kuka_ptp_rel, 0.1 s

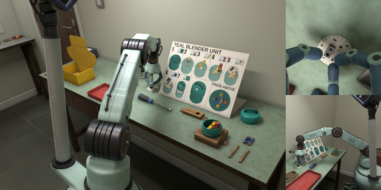R joints -29 47 53 1 66 118, 557 345 26, 0 12 -99, 0 -99 -12, 17, tips 0 -27 136, 9 5 132, -9 6 133. Torso joints 146. Base. Camera -364 -526 687, 60 63 -50, 68 -73 -10

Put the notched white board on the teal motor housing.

PTP_REL {A1 0.02, A2 0.43, A3 0.00, A4 0.01, A5 -0.43, A6 -0.03}
GRIP(16.9)
